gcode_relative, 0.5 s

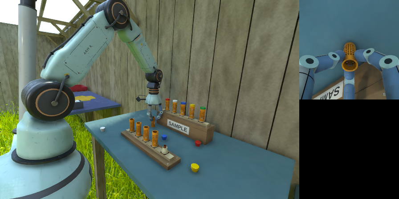R 467 53 55, 0 -1 -100, 95 32 -1, 18, tips 0 -16 146, 15 9 146, -15 9 146. Base. Camera -57 -517 346, 64 74 -22, 76 -65 2

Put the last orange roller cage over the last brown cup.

G91 G1 X-16.6 Y-66.1 Z23.8 A0.1 B0.4 C9.4 S3.2
